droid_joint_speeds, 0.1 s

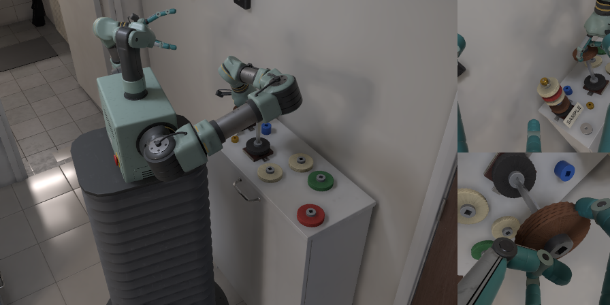R joints 107 2 -100 110 -128 87 -117, 444 112 206, 39 17 -91, 83 37 42, 77, tips 0 28 102, 49 27 146, -49 27 146. L joints 13 49 90 142 -103 124 -117, 239 381 421, 88 -47 -7, -47 -88 1, 142, tips 0 82 147, 71 -41 147, -71 -41 147. Torso joints 454. Base. Camera -183 -1300 1307, 27 72 -64, 93 -37 -2

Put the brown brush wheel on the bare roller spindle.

[-0.03, -0.03, -0.03, -0.01, -0.03, -0.02, 0.03, 0.56, 0.000, 0.000, 0.000, 0.000, 0.000, 0.000, 0.000, 0.000, 0.000, 0.00, 0.00, 0.00, 0.00, 0.00, 0.00, 0.00, 0.00, 0.000, 0.000, 0.000, 0.000, 0.000, 0.000, 0.000, 0.000, 0.000, 0.000, 0.000, 0.000, 0.00]
